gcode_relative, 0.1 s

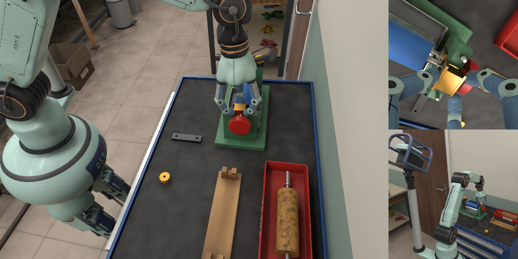R 568 -24 1099, 6 -11 -99, -14 -99 10, 32, tips 0 -26 147, 19 14 147, -18 13 147. Base. Camera 542 -523 1572, -13 67 -74, 99 6 -12

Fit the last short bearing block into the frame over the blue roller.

G91 G1 X1.0 Y-0.6 Z-0.9 A1.3 B0.9 C-0.3 S16.8
